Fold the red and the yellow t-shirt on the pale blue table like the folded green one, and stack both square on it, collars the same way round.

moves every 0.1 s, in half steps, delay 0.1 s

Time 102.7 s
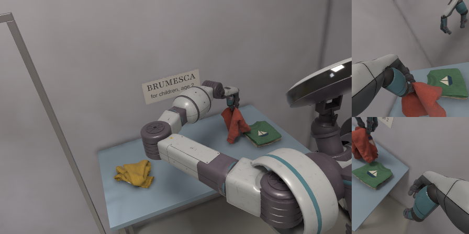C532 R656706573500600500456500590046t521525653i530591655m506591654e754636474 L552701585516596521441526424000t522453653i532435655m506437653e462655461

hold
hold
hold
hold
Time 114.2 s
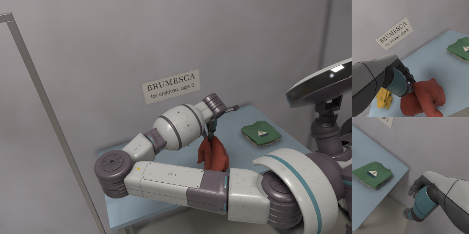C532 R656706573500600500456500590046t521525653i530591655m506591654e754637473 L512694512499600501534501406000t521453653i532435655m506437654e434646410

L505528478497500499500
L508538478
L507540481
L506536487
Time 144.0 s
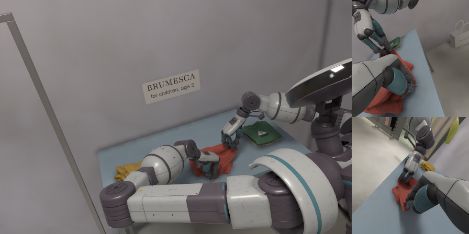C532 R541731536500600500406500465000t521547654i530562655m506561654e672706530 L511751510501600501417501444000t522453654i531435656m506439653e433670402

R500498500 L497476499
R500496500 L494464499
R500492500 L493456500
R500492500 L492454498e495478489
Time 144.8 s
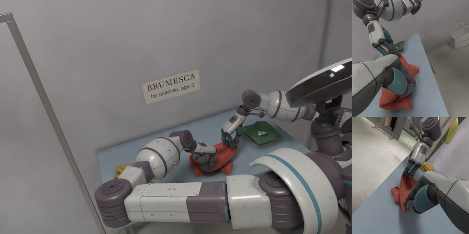C532 R541728536500600500406500465000t521547654i530562655m506561654e671704530 L506735510501600501417502444000t522453654i531435656m506439653e432664398

R501478509 L470458510e497486492
R501476509 L467460512e499484498
R498476508 L467460515
R498476508 L468462516
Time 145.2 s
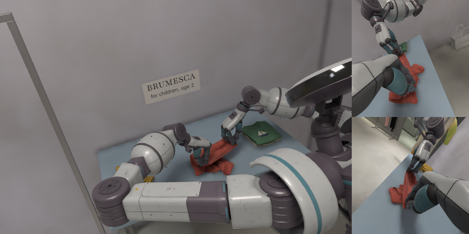C532 R541723538500600501406500465000t521547654i530562655m506561654e671702532 L500726512501600501417502444000t522453654i531435656m506439653e432660397

R497476509 L470466517
R495476510 L470468517
R493478514 L470466520
R492476517 L469468522
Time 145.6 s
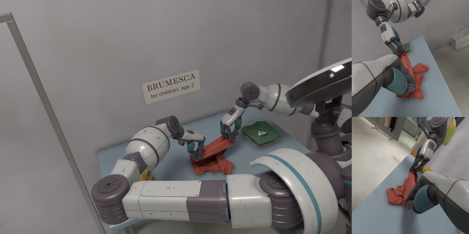C532 R540719540500600500406500465000t521547654i530562655m506561654e669700533 L494719516501600501417502444000t522453654i531435656m506439653e432659398

R490476521 L469470525
R488476522 L468472528
R489476524 L466472529e503486519
R489476526 L466474529e503484519
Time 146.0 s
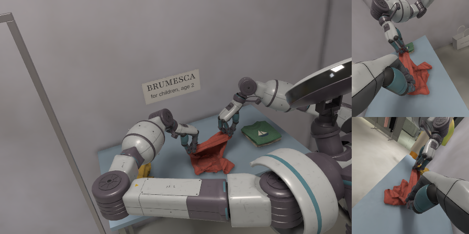C532 R538714544500600500406500465000t521547654i530562655m506561654e665697535 L488713521501600501417502444000t522453654i531435656m506439653e432657401

R487476525 L469476530
R488480522 L472482527
R492486517 L478488521
R496490512 L485492514
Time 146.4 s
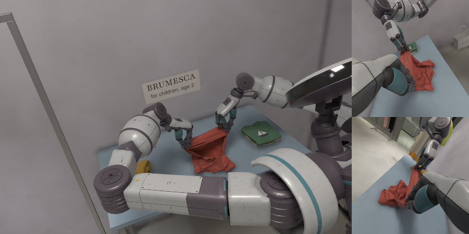C532 R536710549500600500406500465000t521547654i530562655m506561654e661695536 L482709527501600501417502444000t522453654i531435656m506439653e433656405

R499494506 L494494506
hold
hold
hold
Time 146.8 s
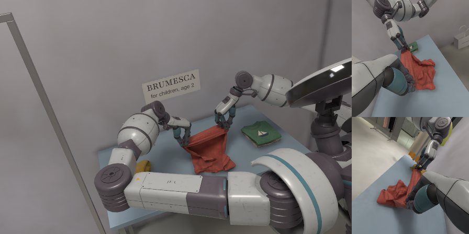C532 R535709550500600501406500465000t521547654i530562655m506561654e661694537 L481709527501600501417502444000t522453654i531435656m506439653e433656406

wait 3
L500500500
hold
hold
R500492496 L498492497
R500480488 L497480492500502500500
R498462478 L497464485
R498450471 L499452479498504501500
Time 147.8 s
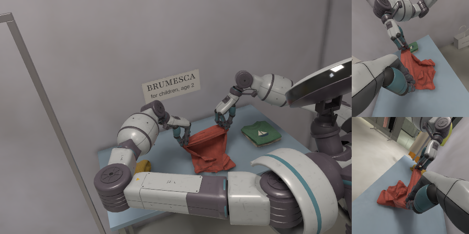C532 R535706548500600501406500465000t521547654i530562655m506561654e660693537 L481706527501600501417502445000t522453654i531435656m506439653e433655405

R496438464e493472512 L499438472498506501500e497472485
R497432462e492466513 L498432471498508501500e496470483
R498428461 L499428469498506501500e497472481
R500428460 L502428470498506501500e499474487
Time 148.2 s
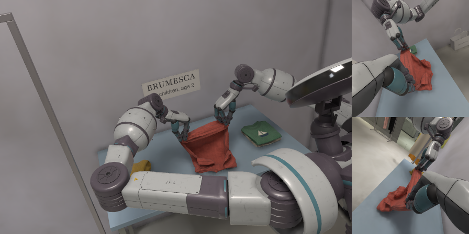C532 R535694541500600501406500465000t521547654i530562655m506561654e659687539 L480694521500600501415501448000t522453654i531435656m506439653e432649401

R503428460 L502428470498506501500e499476487
R504430462 L504430469498506501500e499478487
R506428465 L507428470500506500500e500476488
R508428464 L508426468e499476484
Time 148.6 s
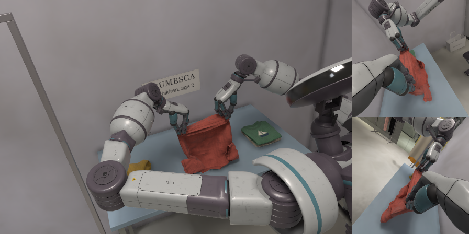C532 R535679533500600501406500465000t521547654i530562655m506561654e656680542 L481679514499600500413500451000t522453654i531435656m506439653e432645398

R510426465 L511426469e499474484
R512428464 L510430467e499476484
R512426466 L510428467e500476488
R510426465498500501500e496470505 L510426467e501474487
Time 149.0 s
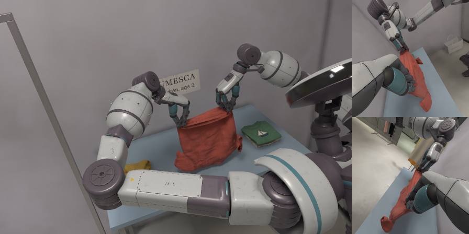C532 R538665526500600501406501465000t521547654i530562655m506561654e654671543 L483664508500600501412500452000t522453654i531435656m506439653e432640394

R510428465e485462507 L512428466e502474489
R512430466e484458508 L514430467e502476489
R511430469 L514432470e503476493
R511440474 L513440472
